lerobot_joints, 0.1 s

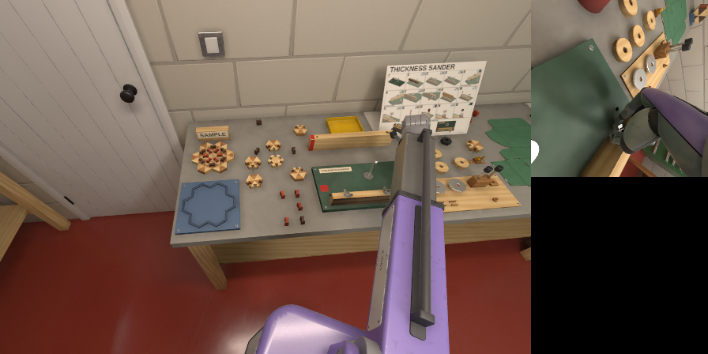R joints 4 86 221 -25 -100 51, 684 -110 48, -55 17 -82, 30 -87 -38, 0, tips 15 35 122, 16 61 122, 6 36 87, -9 31 78, -18 32 70. Torso joints 649. Base. Camera 29 195 781, 57 20 -80, 33 -94 0
{"j1.pos": 4.4, "j2.pos": 86.2, "j3.pos": 220.6, "j4.pos": -24.6, "j5.pos": -99.7, "j6.pos": 51.1, "grip.pos": 0, "thumb_x.pos": 15.1, "thumb_y.pos": 35.0, "thumb_z.pos": 122.1, "index_x.pos": 15.8, "index_y.pos": 61.4, "index_z.pos": 122.0, "middle_x.pos": 5.9, "middle_y.pos": 36.2, "middle_z.pos": 86.7, "ring_x.pos": -8.5, "ring_y.pos": 31.3, "ring_z.pos": 78.5, "little_x.pos": -18.0, "little_y.pos": 32.1, "little_z.pos": 70.2, "t1.pos": 648.7, "forward.pos": 0.0, "left.pos": 0.0, "turn_left.pos": 0.0}

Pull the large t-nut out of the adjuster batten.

{"j1.pos": 4.3, "j2.pos": 86.2, "j3.pos": 218.2, "j4.pos": -24.6, "j5.pos": -100.2, "j6.pos": 51.3, "grip.pos": 0, "thumb_x.pos": 15.1, "thumb_y.pos": 41.0, "thumb_z.pos": 120.0, "index_x.pos": 17.4, "index_y.pos": 46.3, "index_z.pos": 117.3, "middle_x.pos": 5.8, "middle_y.pos": 36.2, "middle_z.pos": 86.8, "ring_x.pos": -8.5, "ring_y.pos": 31.2, "ring_z.pos": 78.0, "little_x.pos": -17.8, "little_y.pos": 32.2, "little_z.pos": 70.7, "t1.pos": 648.8, "forward.pos": 0.0, "left.pos": 0.1, "turn_left.pos": 0.0}
